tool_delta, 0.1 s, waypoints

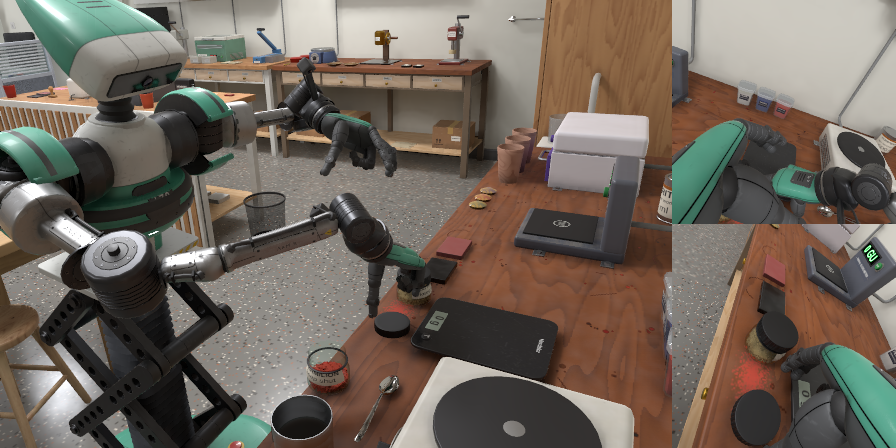R 79 502 807, 1 100 0, 75 -1 66, 87, tips 15 -4 125, 24 99 125, 6 97 126, -10 40 66, -21 39 60. L 24 281 884, -3 56 -83, -100 1 5, 96, tips 15 9 124, 24 -102 125, 6 -102 125, -10 -40 66, -22 -39 60. Camera 564, -2 40 92, 100 5 0

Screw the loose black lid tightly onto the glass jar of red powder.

R498500537499500502492t500499500i500499500m500501500r500500501l501500500 L500499499500500500500t500500500i500500501m500500500r500500500l501500501
